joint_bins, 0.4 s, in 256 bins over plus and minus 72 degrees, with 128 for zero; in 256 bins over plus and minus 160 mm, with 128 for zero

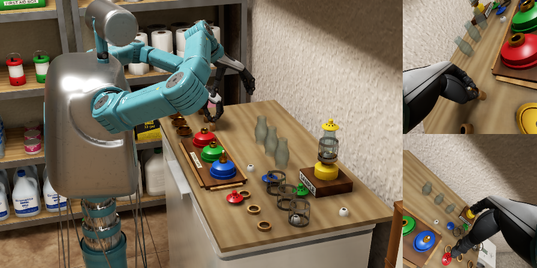R joints 135 51 -91 120 90 -89 69, 445 -193 347, 0 0 -100, 100 0 0, 96, tips 15 -12 123, 21 106 124, 4 106 125. L joints 84 62 -87 116 63 -50 28, 496 215 75, 0 0 -100, -84 55 0, 3, tips 15 -38 124, 21 -58 125, 4 -54 125. Torso joints 296. Base. Camera -38 -1675 957, 22 87 -44, 97 -26 -2

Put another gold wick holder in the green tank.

128 128 128 128 128 128 128 255 128 128 128 128 128 128 128 128 128 129 129 129 129 129 127 128 0 129 126 127 128 129 128 128 129 127 128 128 128 128
